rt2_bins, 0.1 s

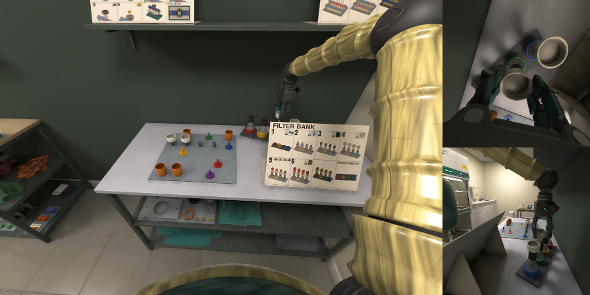R 871 -539 191, 0 0 -100, -99 11 0, 54. Base. Head -13 40. Camera 133 -20 644, 75 -17 -64, -22 -98 0

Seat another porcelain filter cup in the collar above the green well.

0 128 128 126 128 128 128 144 128 128 128 128 128
